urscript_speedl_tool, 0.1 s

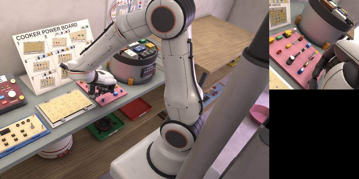R -69 732 806, 2 100 7, 55 -7 83, 0, tips 24 51 154, 26 80 157, 9 64 89, -15 60 80, -31 59 73. Base. Camera 780, 9 64 77, 99 -15 0

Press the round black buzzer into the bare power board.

speedl(in_tool([0.028, -0.163, -0.011, 0.05, -0.04, 1.03]), a=5)
rq_move(254)
set_thumb([0.000, 0.000, 0.000])
set_index([0.000, 0.000, 0.000])
set_middle([0.000, 0.000, 0.000])
set_ring([0.000, 0.000, 0.000])
set_little([0.000, 0.000, 0.000])
set_base([0.000, 0.000, 0.00])
